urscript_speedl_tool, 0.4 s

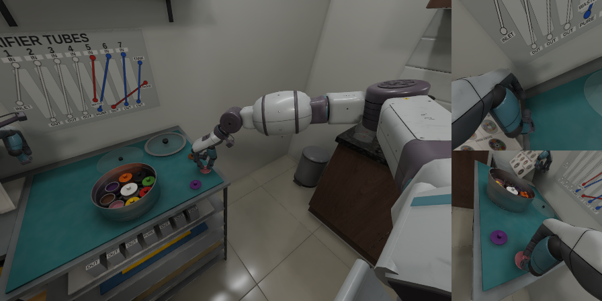R -91 530 563, 0 100 0, -99 0 11, 0, tips 21 42 153, 24 71 155, 9 53 90. L -722 420 486, 0 100 0, 69 0 -72, 15, tips 24 -33 133, 26 -83 135, 8 -54 93. Base. Camera 1418, 0 62 78, 100 0 0

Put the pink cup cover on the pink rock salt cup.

speedl(in_tool([0.049, 0.052, -0.134, 0.00, 0.00, 0.02]), a=5) # right
rq_move(255) # right
set_thumb([0.000, 0.003, -0.003]) # right
set_index([0.000, -0.002, -0.001]) # right
set_middle([-0.001, 0.002, -0.014]) # right
speedl(in_tool([0.000, 0.000, 0.000, 0.00, 0.00, 0.00]), a=5) # left
rq_move(222) # left
set_thumb([0.000, 0.000, 0.000]) # left
set_index([0.000, 0.000, 0.000]) # left
set_middle([0.000, 0.000, 0.000]) # left
set_base([0.000, 0.000, 0.000])
